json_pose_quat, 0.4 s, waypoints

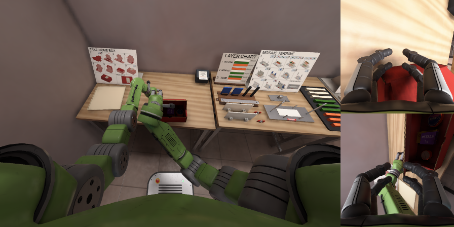R 520 70 282, 82 -1 -58, -58 1 -82, 26, tips 18 -21 147, 18 21 147, -18 20 146, -18 -21 147. L 722 96 64, 33 -45 -83, -1 -88 47, 21, tips 19 19 147, 18 -19 147, -18 -19 147, -18 19 147. Base. Head 0 57. Camera 104 1 779, 54 0 -84, 0 -100 0
{"right": {"position": [0.520, 0.070, 0.282], "rotation": [0.323, -0.624, 0.632, -0.328], "gripper": 0.026, "thumb": [0.018, -0.021, 0.147], "index": [0.018, 0.021, 0.147], "middle": [-0.018, 0.020, 0.146], "ring": [-0.018, -0.021, 0.147]}, "left": {"position": [0.722, 0.096, 0.064], "rotation": [0.240, 0.956, 0.035, 0.165], "gripper": 0.021, "thumb": [0.019, 0.019, 0.147], "index": [0.018, -0.019, 0.147], "middle": [-0.018, -0.019, 0.147], "ring": [-0.018, 0.019, 0.147]}, "base": [0.000, 0.000, 0.000], "head": [0.001, 1.002]}

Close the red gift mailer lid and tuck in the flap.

{"right": {"position": [0.518, 0.072, 0.272], "rotation": [0.322, -0.624, 0.632, -0.329], "gripper": 0.015, "thumb": [0.018, -0.015, 0.147], "index": [0.018, 0.015, 0.147], "middle": [-0.018, 0.016, 0.147], "ring": [-0.018, -0.015, 0.147]}, "left": {"position": [0.719, 0.097, 0.064], "gripper": 0.022, "index": [0.018, -0.018, 0.147], "ring": [-0.018, 0.020, 0.147]}}
